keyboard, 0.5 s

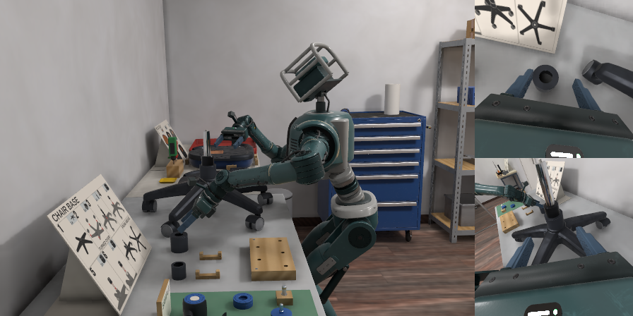R -59 320 1895, -42 37 -83, -89 -1 45, 84. L -193 501 1401, -71 70 0, 1 1 100, 78. Base. Camera 1326, -1 20 98, 100 3 0

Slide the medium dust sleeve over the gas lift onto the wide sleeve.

L> a14 f43 s10
